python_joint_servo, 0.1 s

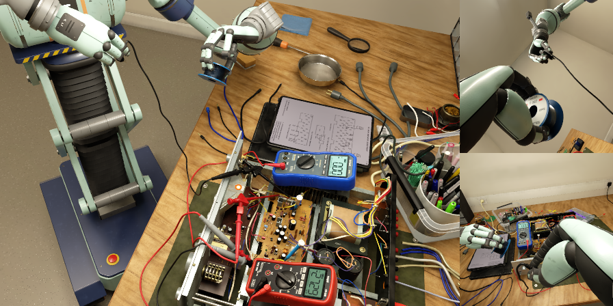R joints 141 36 -112 125 -73 29 -100, 393 51 404, -25 57 -78, 92 40 0, 0, tips 14 37 124, 17 54 125, 6 45 63, -10 44 56. L joints 3 40 26 128 117 -63 -61, 423 243 313, 58 -63 -52, 3 65 -76, 37, tips 15 -21 123, 23 -74 124, 7 -73 124, -10 -43 56. Torso joints 369. Camera 1066 -112 879, -55 35 -75, 49 87 5
right.servo_j([2.460, 0.636, -1.958, 2.180, -1.272, 0.513, -1.742])
right.gripper.move(0.000)
right.move_thumb(0.014, 0.037, 0.124)
right.move_index(0.017, 0.054, 0.125)
right.move_middle(0.006, 0.045, 0.063)
right.move_ring(-0.010, 0.044, 0.056)
left.servo_j([0.061, 0.700, 0.452, 2.238, 2.034, -1.097, -1.058])
left.gripper.move(0.037)
left.move_thumb(0.015, -0.021, 0.123)
left.move_index(0.023, -0.074, 0.124)
left.move_middle(0.007, -0.073, 0.124)
left.move_ring(-0.010, -0.043, 0.056)
torso.move(0.369)

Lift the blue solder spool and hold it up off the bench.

right.move_thumb(0.017, 0.054, 0.118)
right.move_index(0.019, 0.037, 0.118)
left.servo_j([0.121, 0.607, 0.396, 2.207, 2.079, -1.106, -1.192])
left.gripper.move(0.022)
left.move_thumb(0.015, -0.042, 0.118)
left.move_index(0.022, -0.062, 0.122)
left.move_middle(0.006, -0.065, 0.123)
left.move_ring(-0.010, -0.042, 0.056)
